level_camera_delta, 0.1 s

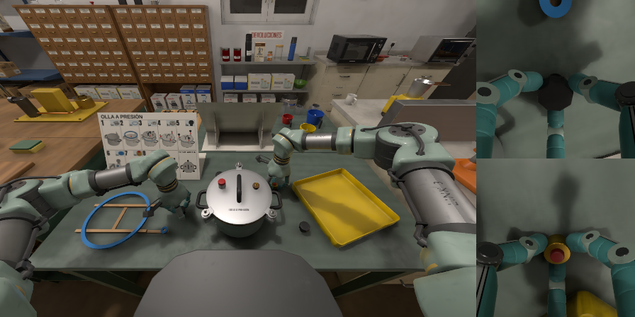R 162 561 437, 0 100 0, 87 0 50, 21, tips 0 -18 146, 17 11 146, -15 10 146. L -217 548 308, 0 100 0, -100 0 1, 31, tips 0 23 146, 20 -11 146, -21 -12 146. Base. Head 0 42. Camera 576, 0 68 74, 100 0 0

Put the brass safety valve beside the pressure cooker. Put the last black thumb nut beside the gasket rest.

R500500500500495500504t500497500i503502500m497502500 L501500500500504500504t500504500i502499500m497499500 B500500500 E500500
